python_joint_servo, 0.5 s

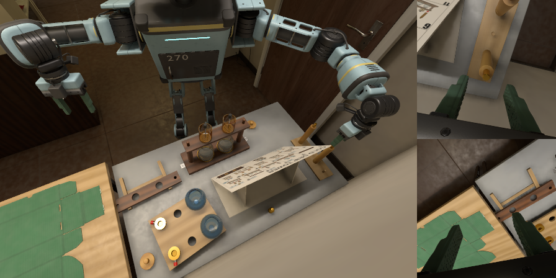R joints 129 80 -83 122 -82 100 -136, 400 -387 1099, 18 0 -98, 1 100 0, 70. L joints 106 65 -86 62 89 -87 18, 528 580 935, 0 -1 -100, -34 94 -1, 50. Torso joints 440. Base. Camera 866 4 1604, -51 6 -86, 11 99 0
right.servo_j([2.248, 1.389, -1.444, 2.137, -1.430, 1.750, -2.370])
right.gripper.move(0.070)
left.servo_j([1.857, 1.127, -1.495, 1.088, 1.549, -1.525, 0.308])
left.gripper.move(0.050)
torso.move(0.440)
base.move(0.000, 0.000, 0.000)

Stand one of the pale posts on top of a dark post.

right.servo_j([2.248, 1.388, -1.445, 2.136, -1.431, 1.750, -2.369])
left.servo_j([1.810, 1.122, -1.494, 1.080, 1.550, -1.476, 0.305])
